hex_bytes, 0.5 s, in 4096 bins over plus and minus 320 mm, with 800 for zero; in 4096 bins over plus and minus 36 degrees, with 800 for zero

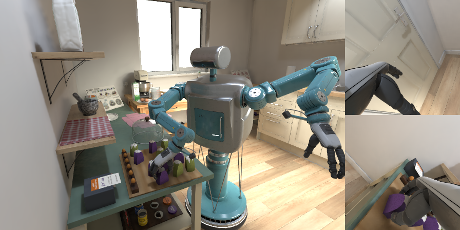R -61 505 703, -9 97 23, -93 0 -37, 47, tips 15 16 124, 24 78 125, 6 77 125. L 489 346 517, 0 100 0, -4 0 100, 96, tips 15 12 123, 21 -106 124, 4 -106 125. Base. Camera 556, -1 30 95, 100 2 0

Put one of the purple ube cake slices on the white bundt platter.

7E480079D800800800B448008077FE7FE7EE8008007E67FE800800800800800800000800800800800800800800800800800800800
